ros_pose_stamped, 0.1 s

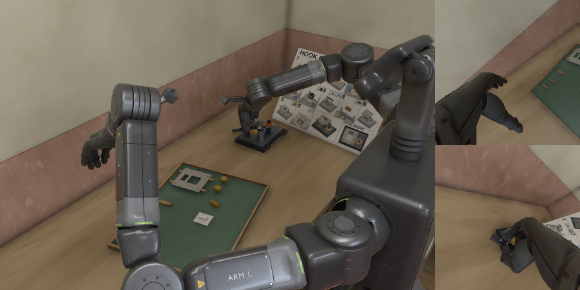R 582 -274 101, 0 0 -100, 75 -66 0, 3, tips 18 33 107, 19 57 109, 7 45 63, -10 42 57, -22 42 52. L 481 330 326, 0 0 -100, -100 0 0, 96, tips 15 12 123, 21 -106 124, 4 -106 125, -13 -107 122, -28 -104 102. Base. Camera -124 735 845, 53 -65 -55, -78 -63 -1
right_pose: {position: {x: 0.5823, y: -0.2737, z: 0.1010}, orientation: {x: 0.910, y: 0.414, z: 0.001, w: 0.001}}
right_gripper: {position: 0.0027}
right_thumb: {thumb_x: 0.0177, thumb_y: 0.0333, thumb_z: 0.1068}
right_index: {index_x: 0.0189, index_y: 0.0575, index_z: 0.1087}
right_middle: {middle_x: 0.0067, middle_y: 0.0445, middle_z: 0.0626}
right_ring: {ring_x: -0.0101, ring_y: 0.0421, ring_z: 0.0565}
right_little: {little_x: -0.0219, little_y: 0.0417, little_z: 0.0515}
left_pose: {position: {x: 0.4806, y: 0.3299, z: 0.3261}, orientation: {x: -0.707, y: 0.707, z: 0.001, w: 0.000}}
left_gripper: {position: 0.0960}
left_thumb: {thumb_x: 0.0151, thumb_y: 0.0120, thumb_z: 0.1231}
left_index: {index_x: 0.0211, index_y: -0.1057, index_z: 0.1242}
left_middle: {middle_x: 0.0040, middle_y: -0.1062, middle_z: 0.1253}
left_ring: {ring_x: -0.0125, ring_y: -0.1069, ring_z: 0.1215}
left_little: {little_x: -0.0281, little_y: -0.1044, little_z: 0.1022}
base: {forward: 0.0000, left: 0.0000, turn_left: 0.000}

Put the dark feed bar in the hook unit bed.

right_pose: {position: {x: 0.5822, y: -0.2728, z: 0.1015}, orientation: {x: 0.910, y: 0.414, z: 0.000, w: 0.003}}
right_gripper: {position: 0.0000}
right_thumb: {thumb_x: 0.0179, thumb_y: 0.0421, thumb_z: 0.1027}
right_index: {index_x: 0.0200, index_y: 0.0492, index_z: 0.1041}
right_middle: {middle_x: 0.0067, middle_y: 0.0446, middle_z: 0.0625}
right_ring: {ring_x: -0.0105, ring_y: 0.0415, ring_z: 0.0571}
right_little: {little_x: -0.0216, little_y: 0.0417, little_z: 0.0515}
left_pose: {position: {x: 0.4804, y: 0.3309, z: 0.3259}, orientation: {x: -0.707, y: 0.707, z: 0.000, w: -0.001}}
base: {forward: 0.0016, left: -0.0146, turn_left: 0.000}
